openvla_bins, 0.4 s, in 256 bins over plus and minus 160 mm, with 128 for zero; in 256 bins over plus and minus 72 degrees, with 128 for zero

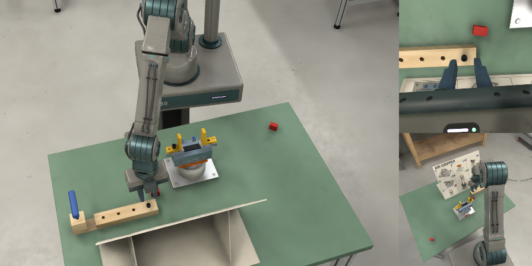R -149 180 1441, -3 65 76, 94 -24 24, 28. Base. Camera 1292, 3 -65 -76

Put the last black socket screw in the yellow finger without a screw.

127 130 129 128 130 129 65 128 128 128
